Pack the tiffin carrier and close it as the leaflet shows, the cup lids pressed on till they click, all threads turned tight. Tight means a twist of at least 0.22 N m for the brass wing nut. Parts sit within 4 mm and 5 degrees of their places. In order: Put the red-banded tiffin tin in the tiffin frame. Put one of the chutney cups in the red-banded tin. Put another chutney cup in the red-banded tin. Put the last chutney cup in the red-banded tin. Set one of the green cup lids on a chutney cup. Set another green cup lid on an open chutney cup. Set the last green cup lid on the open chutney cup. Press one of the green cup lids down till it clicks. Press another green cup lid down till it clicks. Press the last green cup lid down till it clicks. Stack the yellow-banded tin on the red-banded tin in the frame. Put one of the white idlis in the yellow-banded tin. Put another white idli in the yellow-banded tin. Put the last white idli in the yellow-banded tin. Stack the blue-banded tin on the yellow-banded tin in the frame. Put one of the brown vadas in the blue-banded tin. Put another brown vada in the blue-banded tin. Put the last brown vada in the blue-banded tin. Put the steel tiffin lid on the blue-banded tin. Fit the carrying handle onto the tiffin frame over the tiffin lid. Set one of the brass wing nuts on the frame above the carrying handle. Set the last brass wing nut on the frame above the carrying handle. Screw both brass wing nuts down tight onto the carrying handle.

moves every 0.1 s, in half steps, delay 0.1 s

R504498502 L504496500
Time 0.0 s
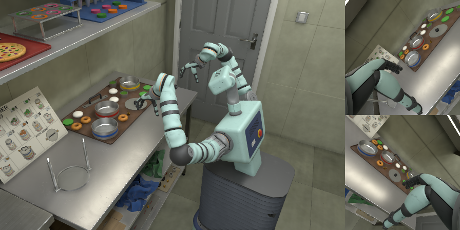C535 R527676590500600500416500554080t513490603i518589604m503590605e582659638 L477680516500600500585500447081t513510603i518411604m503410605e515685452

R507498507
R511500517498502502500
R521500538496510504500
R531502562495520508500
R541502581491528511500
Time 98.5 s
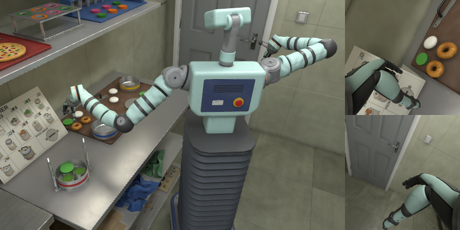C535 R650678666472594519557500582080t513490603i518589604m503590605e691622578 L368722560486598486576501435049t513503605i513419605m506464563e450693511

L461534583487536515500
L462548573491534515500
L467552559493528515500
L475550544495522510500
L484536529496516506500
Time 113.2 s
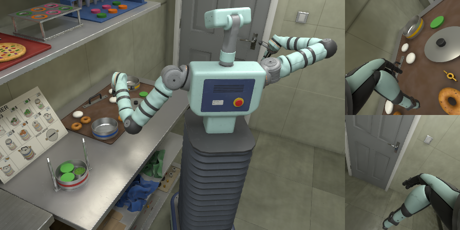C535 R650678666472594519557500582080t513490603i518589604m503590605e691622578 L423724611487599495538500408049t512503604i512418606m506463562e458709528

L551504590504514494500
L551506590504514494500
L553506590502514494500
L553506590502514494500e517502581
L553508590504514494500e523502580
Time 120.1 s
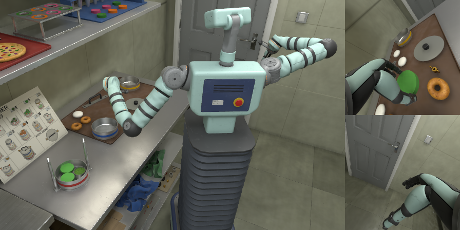C535 R650678666472594519557500582080t513490603i518589604m503590605e691622578 L422724597500600500520500402036t513492604i513426605m506462553e459705516

L454492397498494500500e519480440
L456492399498492500500e520480446
L456492399498492500500e520480450
L456492399498492500500e519480456
L458490399500490500500e519480460
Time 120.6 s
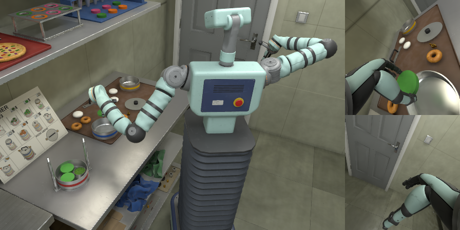C535 R650678666472594519557500582080t513490603i518589604m503590605e691622578 L410722568500600500527500404036t513492604i513426605m506462553e465700500

L460488399500490500500e517478463
L462488399498492500500e513476465
L464488397498492500500e510476469
L466486396498492500500e510478473
L468486396498492500500
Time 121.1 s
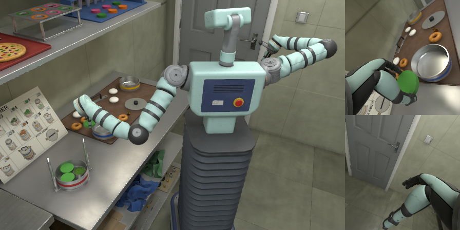C535 R650678666472594519557500582080t513490603i518589604m503590605e691622578 L399719539500600500535500406036t513492604i513426605m506462553e469693490

L470488396500492500500
L474488396500492502500
L477488393498494502500
L479492393498494500500e493474487
L485500393498494500500e493480493
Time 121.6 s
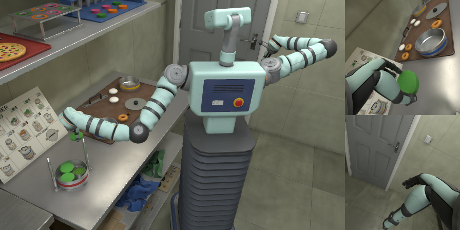C535 R650678666472594519557500582080t513490603i518589604m503590605e691622578 L391716509500600501541501409035t513492604i513426605m506462553e469686484

L496512398e495482492
L513534415498498500500e506498496
L527554434
L535564455
L538564473
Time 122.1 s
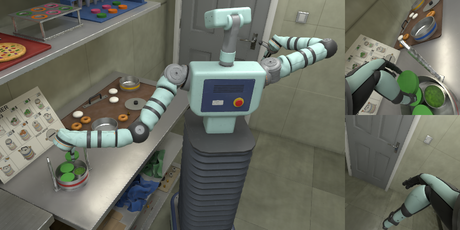C535 R650678665472594520557500582080t513490603i518589604m503590605e691622578 L394726485500600501543501410035t513492604i513426605m506462553e470684482

L531548485
L517528493
L508512497
hold
hold
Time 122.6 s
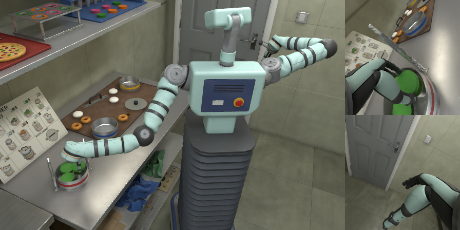C535 R650678665472594520557500582080t513490603i518589604m503590605e691622578 L400736481500600501543501410035t513492604i513426605m506462553e475689483

hold
hold
L500496502
L500496504
hold
L500496504
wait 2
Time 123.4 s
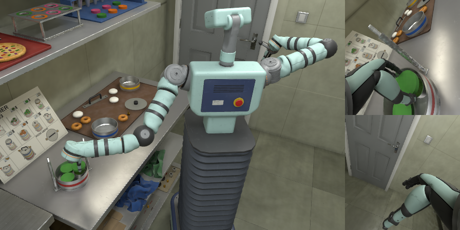C535 R650678665472594520557500582080t513490603i518589604m503590605e691622578 L400735482500600500543500410035t513492604i513426605m506462553e475689483

L500506500
L500514500
L500518502498500500500
L500520502
L500516502
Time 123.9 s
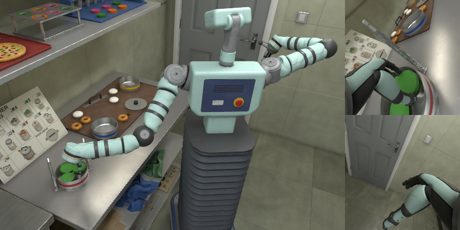C535 R650678665472594520557500582080t513490603i518589604m503590605e691622578 L400739482500600500543500410035t513492604i513426605m506462553e475690484

L500510502
hold
hold
hold
L500502500
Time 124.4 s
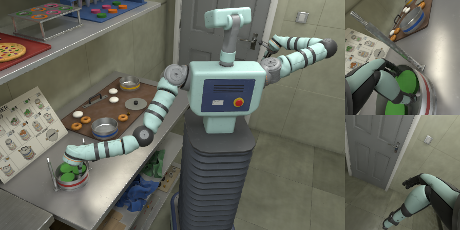C535 R650678665472594520557500582080t513490603i518589604m503590605e691622578 L400742482500600500543500410035t513492604i513426605m506462553e474691485

L500508502
L500508502
L500506502t501492500i500509500
Lt500497500i500503500
Lt500501500i500499500
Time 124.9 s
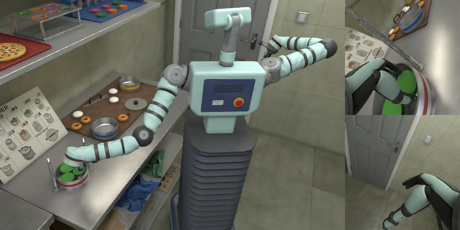C535 R650678665472594520557500582080t513490603i518589604m503590605e691622578 L400744482500600500543500410036t513492604i513426605m506462553e474692485

Lt500501500i500498500
Lt500502500i500498500
Lt500502500i500498500
Lt500503500i500497500
Lt500504500i500499500m500500501
Lm500501505
Li500501500m500500505
Lm500500505
Lm500500505
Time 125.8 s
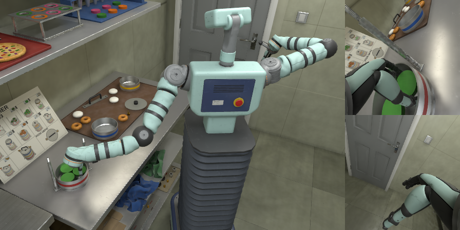C535 R650678665472594520557500582080t513490603i518589604m503590605e691622578 L400744482500600500543500410043t513499604i513422605m506463557e474692486

hold
Lm500501503
hold
L500496500
L500486500
L502472500
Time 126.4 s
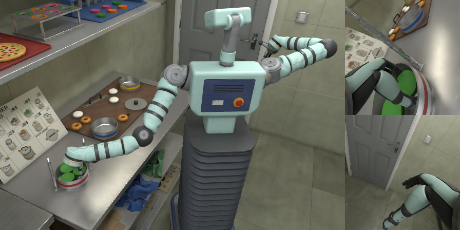C535 R650678665472594520557500582080t513490603i518589604m503590605e691622578 L400744482500600500543500410043t513499604i513422605m506464562e474692485

L507460489
L512456479
L516468477
L514486479
L507494487
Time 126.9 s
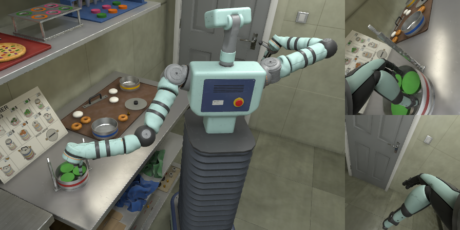C535 R650678665472594520557500582080t513490603i518589604m503590605e691622578 L402735478500600500543500410043t513499604i513422605m506464562e477688481

hold
hold
hold
hold
hold
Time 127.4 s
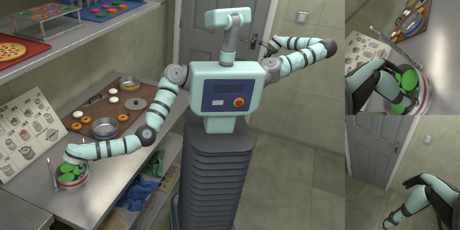C535 R650678665472594520557500582080t513490603i518589604m503590605e691622578 L403735476500600500543500410043t513499604i513422605m506464562e477688481

Lt504498501i500497500m500500501
Lt526483500i502488497m499499513
Lt545461489i505471488m498474539
Lt544441473i507465480m497430537
Lt519432461i508472482m499414514
Lt493445465m500431491
